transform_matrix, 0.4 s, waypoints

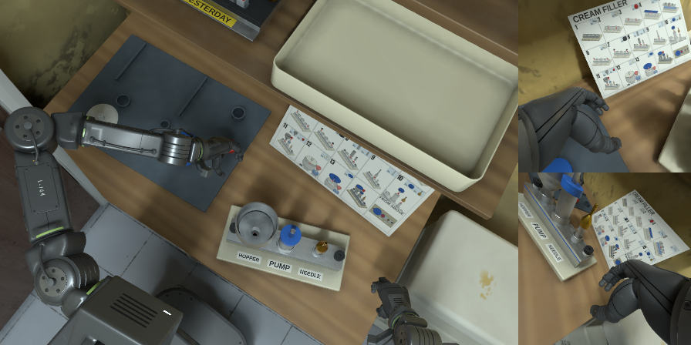R 453 -337 127, 0 0 -100, 77 64 0, 33, tips 13 17 104, 20 62 105, 5 62 105, -8 34 55, -18 32 50. L 508 147 106, -3 -40 -91, -100 4 2, 49, tips 12 -9 104, 20 -70 106, 5 -70 105, -9 -34 55, -18 -33 50. Base. Camera 182 -125 1251, 29 17 -94, 60 -80 5
right matrix: -0.640 0.768 -0.001 0.453 0.768 0.640 0.003 -0.337 0.003 0.001 -1.000 0.127; gripper: 0.033; thumb: 0.013 0.017 0.104; index: 0.020 0.062 0.105; middle: 0.005 0.062 0.105; ring: -0.008 0.034 0.055; little: -0.018 0.032 0.050
left matrix: -0.028 -0.999 -0.029 0.508 -0.915 0.038 -0.402 0.147 0.403 0.015 -0.915 0.106; gripper: 0.049; thumb: 0.012 -0.009 0.104; index: 0.020 -0.070 0.106; middle: 0.005 -0.070 0.105; ring: -0.009 -0.034 0.055; little: -0.018 -0.033 0.050
base: 0.000 0.000 0.000

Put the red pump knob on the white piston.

right matrix: -0.641 0.768 -0.001 0.453 0.768 0.641 0.004 -0.337 0.004 0.002 -1.000 0.127; thumb: 0.014 0.016 0.104; middle: 0.006 0.062 0.105; little: -0.017 0.032 0.050
left matrix: -0.043 -0.999 0.000 0.571 -0.999 0.043 -0.020 0.198 0.020 -0.001 -1.000 0.082; gripper: 0.050; thumb: 0.012 -0.008 0.104; index: 0.020 -0.071 0.106; ring: -0.009 -0.034 0.056; little: -0.018 -0.032 0.050
